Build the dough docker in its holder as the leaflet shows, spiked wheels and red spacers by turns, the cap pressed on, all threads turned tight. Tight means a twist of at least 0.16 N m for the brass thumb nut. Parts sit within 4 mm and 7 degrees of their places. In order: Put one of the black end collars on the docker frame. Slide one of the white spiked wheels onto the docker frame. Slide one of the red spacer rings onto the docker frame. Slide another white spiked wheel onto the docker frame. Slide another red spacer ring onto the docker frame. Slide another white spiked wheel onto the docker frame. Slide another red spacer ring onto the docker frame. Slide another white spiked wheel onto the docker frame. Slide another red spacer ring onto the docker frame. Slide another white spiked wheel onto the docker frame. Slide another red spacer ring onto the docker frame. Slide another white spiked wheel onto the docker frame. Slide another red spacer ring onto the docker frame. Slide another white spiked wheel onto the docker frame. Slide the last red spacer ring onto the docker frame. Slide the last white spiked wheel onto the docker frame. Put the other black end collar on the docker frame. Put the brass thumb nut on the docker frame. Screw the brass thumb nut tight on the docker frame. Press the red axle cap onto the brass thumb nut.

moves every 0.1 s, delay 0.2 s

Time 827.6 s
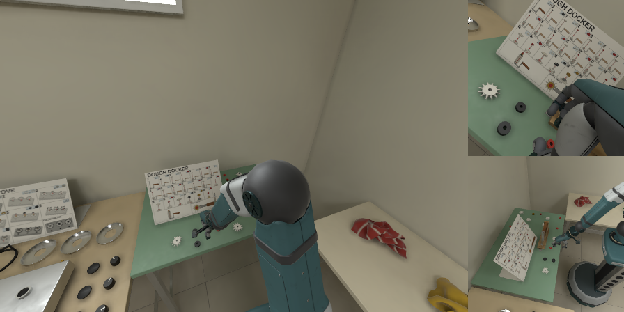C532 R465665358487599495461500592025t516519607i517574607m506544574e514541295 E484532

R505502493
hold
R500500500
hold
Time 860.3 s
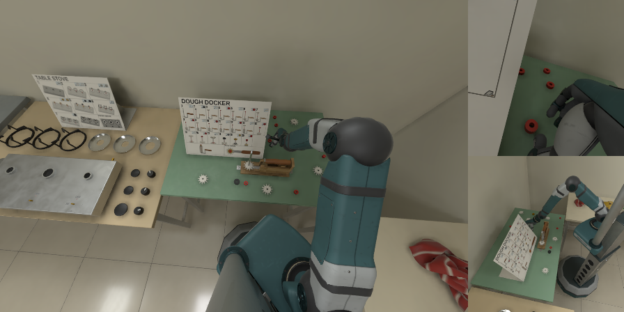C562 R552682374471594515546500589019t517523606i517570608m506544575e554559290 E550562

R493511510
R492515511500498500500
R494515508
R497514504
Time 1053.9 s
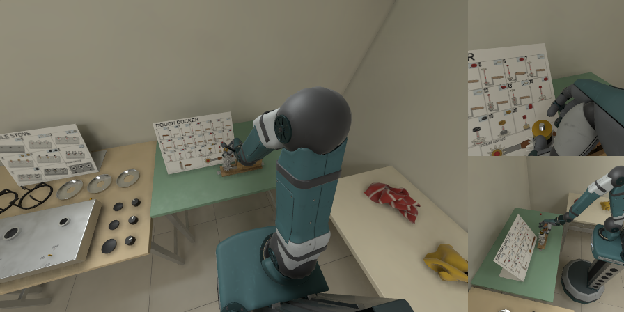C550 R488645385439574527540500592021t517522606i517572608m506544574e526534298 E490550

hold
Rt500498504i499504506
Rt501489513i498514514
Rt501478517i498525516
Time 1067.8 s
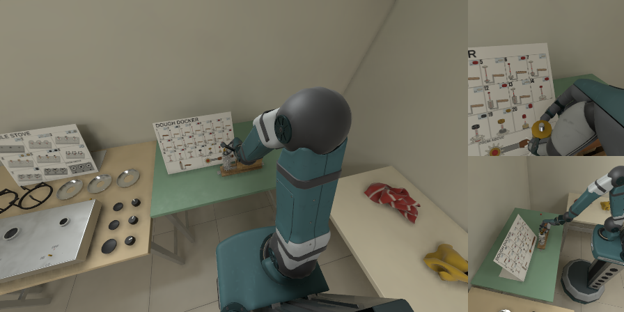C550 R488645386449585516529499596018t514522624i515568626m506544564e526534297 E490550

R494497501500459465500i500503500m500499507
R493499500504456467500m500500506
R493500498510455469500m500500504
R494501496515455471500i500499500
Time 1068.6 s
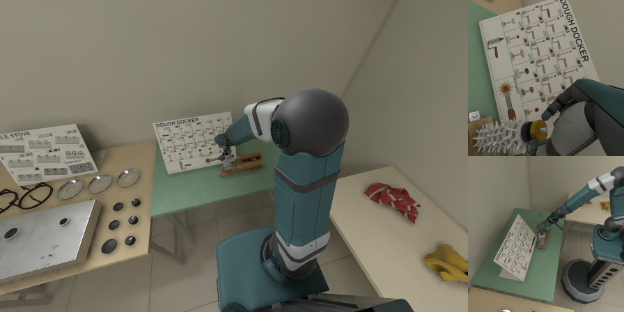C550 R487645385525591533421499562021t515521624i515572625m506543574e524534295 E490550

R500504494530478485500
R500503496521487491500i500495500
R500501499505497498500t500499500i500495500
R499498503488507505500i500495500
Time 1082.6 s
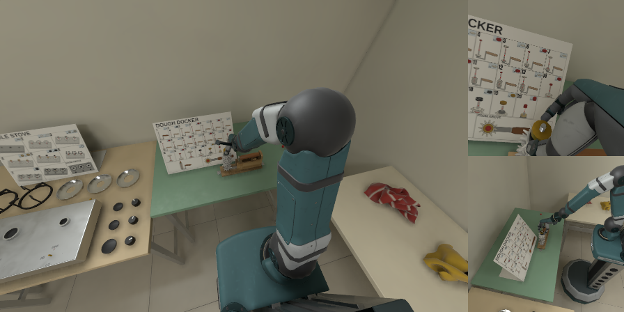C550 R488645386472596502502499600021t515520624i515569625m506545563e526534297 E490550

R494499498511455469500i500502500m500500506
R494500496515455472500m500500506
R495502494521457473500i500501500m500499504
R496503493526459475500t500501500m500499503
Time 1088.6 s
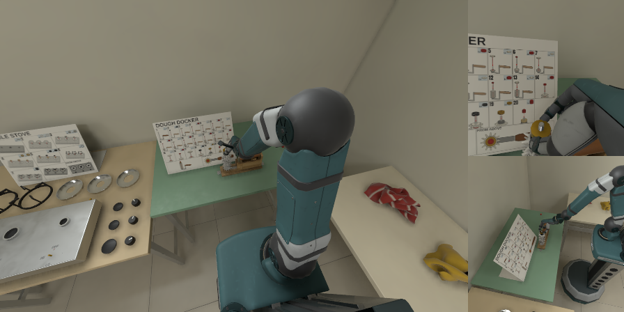C550 R488645385440575526539499592013t514526624i516565625m506544564e526534299 E490550

R502502498507506513500m500501499
R501500498503502505500
hold
hold
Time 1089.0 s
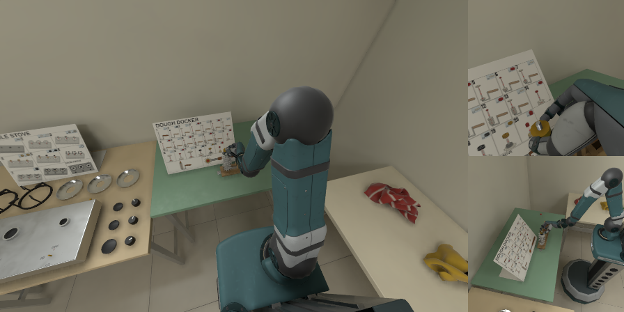C550 R489646385429557541550500587013t514526624i516565625m506545563e524537305 E490550

hold
R499499502496496492500t503512497i501488497
R498497503492492483500t501504499i500496499
R496496503489484473500t499499500i500501500
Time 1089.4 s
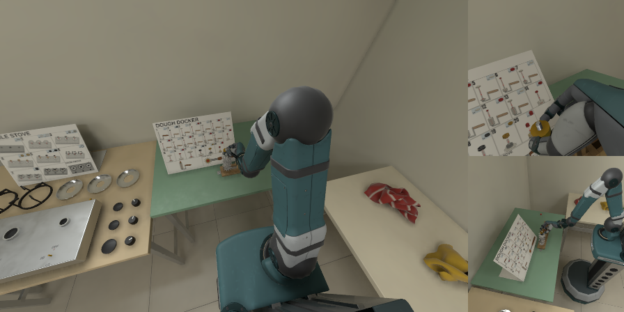C550 R489646385431561538548500588014t515526624i515565625m506545563e525537303 E490550

R495495504487477465500t500497500i501503500
R494496504490469461500t500495500i501504500
R494496503494463462500
R494498502499458464500t500498500i500503500m500499502
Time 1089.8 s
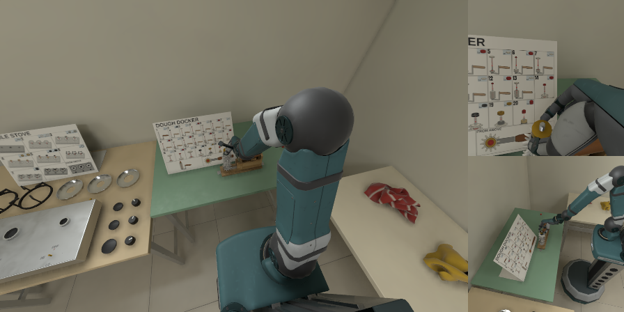C550 R488645386458590510519498598019t515523624i516568626m506545563e526534297 E490550

R493499500504456466500m500499506
R494500498510454468500t500501500i499502500m500498507
R494500496515454470500m500499507
R495501494521455472500m500500505
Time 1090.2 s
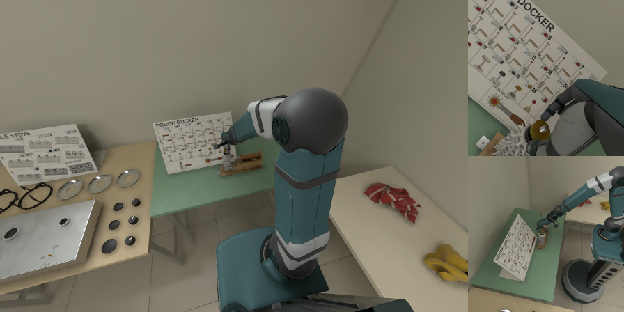C550 R488645386505600503458499591021t515521624i516571626m506543568e525534298 E490550

R496502493526458474500
R498504492532463477500m500500502
R499505493534470480500t500504500i500494500m500501502
R500505494530478485500
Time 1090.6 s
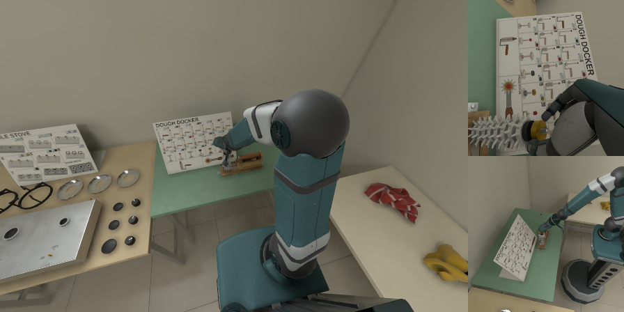C550 R487645385527584548414499550021t515522624i515572626m506543573e524534295 E490550

R501503496522487491500t500504500i500494500
R500501499505497498500t500499500i500494500
R500498503488506505500i500494500
R500496506474517512500t501504499i501496498
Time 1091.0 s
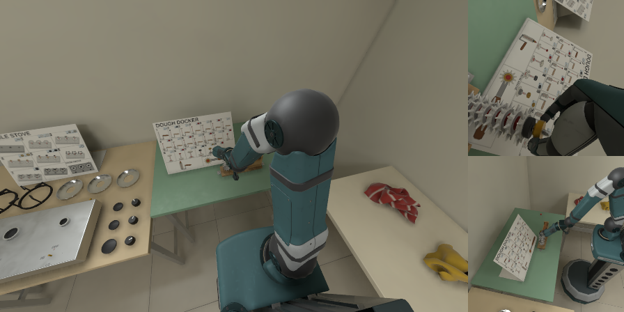C550 R487646384525562575405500531016t515524624i515566626m506544574e522535297 E490550

R501495507467525517500t501512498i501492497m500500497
R501496507467533522500t502518496i502487495
R502496507470539525500i502486496m500500497
R504497506476543527500t502517496m500500497
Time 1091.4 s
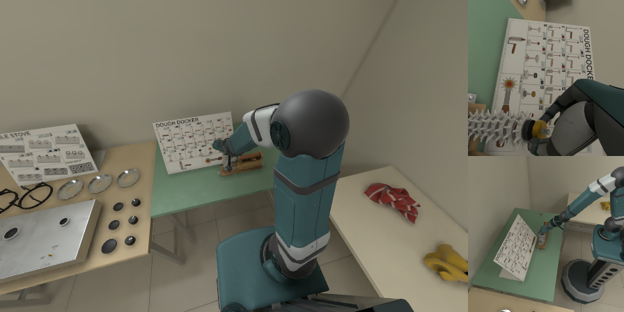C550 R487645385526587541417499555014t514524624i515564625m506544573e524534295 E490550

R505498505481545528500t503517496m500500497
R506499502487545530500m500500497
R507500501492545532500t504516496m500500497
R507501499498544535500
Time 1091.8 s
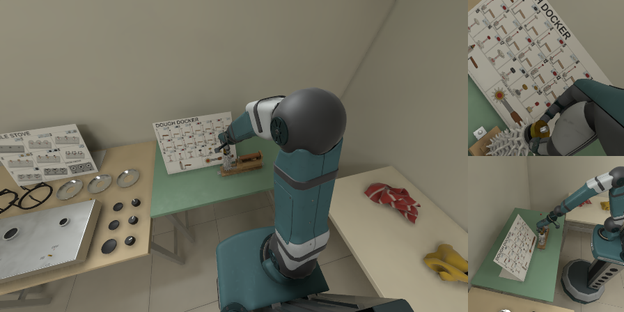C550 R488645386495600499472499596014t513526624i515564625m507544569e525534298 E490550

R507502497503541537500m500500497
R506504496508535539500
R506505495512529538500i502485495m500500497
R505504496513520532500
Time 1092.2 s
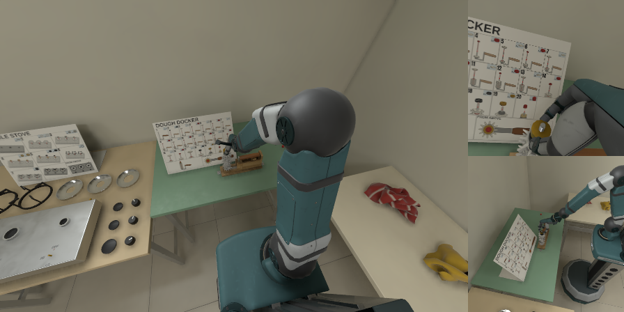C550 R488645386448584517530499595013t514526624i515564625m507544565e526534297 E490550

R504503497511513524500
R502502498507506513500
hold
hold
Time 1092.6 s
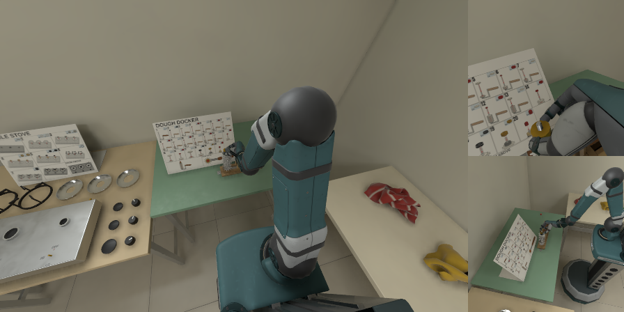C550 R489646385429558540550500587013t514526624i515564625m507544563e524537304 E490550

R500500499500500500500
R500499500499500499500t503512497i502489497m500501499
R499498501496497492500t501504499i501496499m500500499
R498497502492492484500t500499500i500501500m500499500
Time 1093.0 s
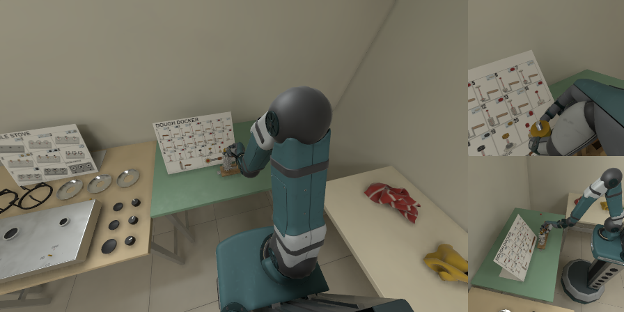C550 R489646385429558541550500587013t514526624i515564625m507544563e524537305 E490550

R496496503489485473500t500497500i500503500m500499501
R495496504487477465500t500495500i500504500m500500501
R494496504490469462500
R494496503494463462500t500499500i500504500m500500502
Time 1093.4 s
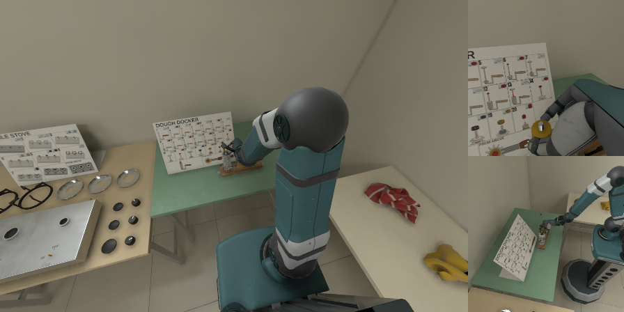C550 R488646386443579523535499594017t514524624i515567625m507544563e526535299 E490550

R494497502500458463500m500499506
R493498500504455466500m500500506
R494500498510455468500m499500506
R494501496515455470500m499500505
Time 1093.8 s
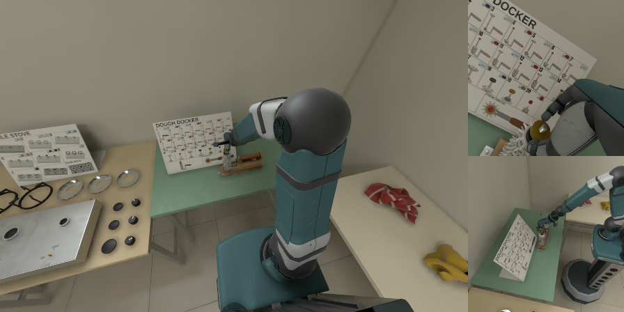C550 R488645386494600500473499596021t515522624i515572625m507543569e525534298 E490550

R495501494521456472500t501500500
R496502493526458474500m500500502
R498504492531463477500
R499505492534469480500t500504500i500495500
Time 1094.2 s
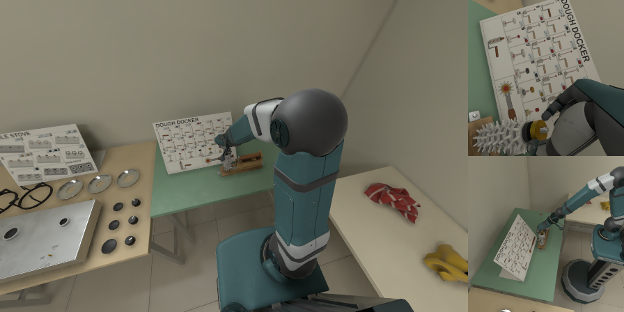C550 R487645385523593528425499567021t515522624i515572625m506543573e524534296 E490550

R500504494531478485500
R501503496523487491500t500504500i500495500
R500501500505497498500t500498500i500494500
R500498502488506504500i500494500
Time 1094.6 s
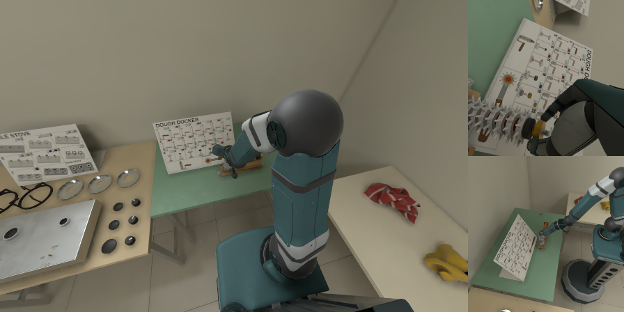C550 R487646385525564573406500533017t515524624i515568626m506543574e523534296 E490550

R500496505474517512500i500494500
R500496506467526517500t500505500i500496499
R501496508466533522500t500512498i501491497m500500498
R502496507470539524500t501517496i502486495m500500497
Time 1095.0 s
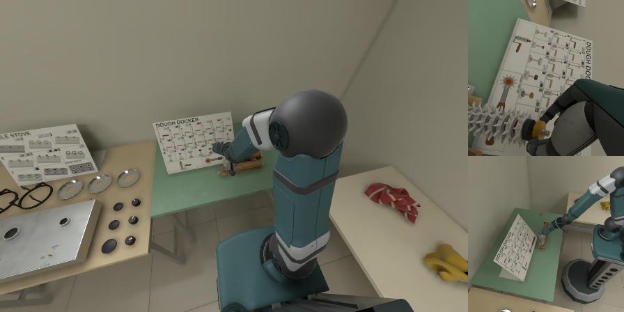C550 R487646385526579555411498545017t515522624i515564626m506543574e523534296 E490550

R504497506476543527500t502517496m500500497
R505498504481545529500t503518496i503485495m500500497
R506499503487546531500t503517496m500500497
R507500501492545532500m500500497
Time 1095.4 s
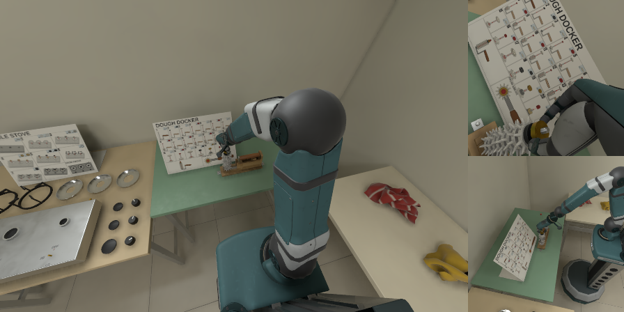C550 R487645385505600503457499590014t514524624i516563625m506544570e524534298 E490550

R507501499498543535500t504517496m500500497
R508502497502541537500
R507503496508535539500t505517496i501485495m500500497
R506504495512529538500
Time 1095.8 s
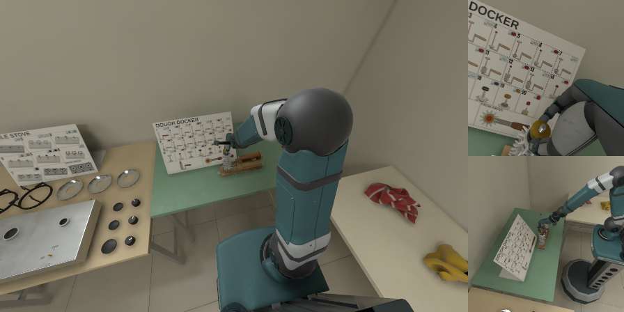C550 R488645386465593505511499599014t513525624i517563625m506544567e526534297 E490550

R505504496513520532500
R504503496511513524500m500501498
R502502497507506513500
R500500498503502505500
